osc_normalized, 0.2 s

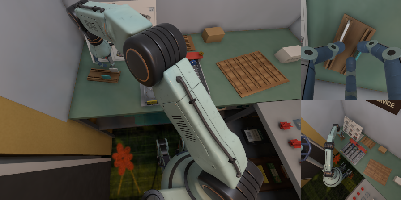R 506 388 106, 5 -3 -100, -96 28 -5, 23, tips 0 -20 146, 17 10 146, -17 10 147. Base. Camera 40 205 602, 42 -4 -90, -9 -100 0

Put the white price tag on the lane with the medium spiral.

[0.032, 0.048, -0.118, -0.004, -0.004, 0.062, 0.67, 0.000, 0.000, 0.000, 0.000, 0.000, 0.000, 0.000, 0.000, 0.000, 0.000, 0.000, 0.000]
